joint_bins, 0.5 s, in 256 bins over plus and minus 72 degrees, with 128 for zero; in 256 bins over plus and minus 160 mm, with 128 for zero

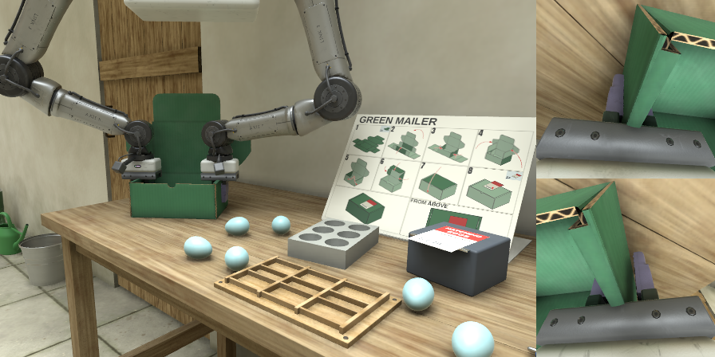R joints -15 41 -89 108 -16 -67 -75, -73 -168 42, 0 0 -100, -16 -99 0, 22. L joints 11 20 -116 102 1 -80 -75, -37 48 42, 0 1 -100, -16 -99 -1, 9. Torso joints 603. Base. Camera 1044 96 291, -98 7 -18, 8 100 0

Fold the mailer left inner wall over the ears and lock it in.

126 132 128 139 127 121 127 64 129 130 128 139 128 119 128 66 129 128 128 128
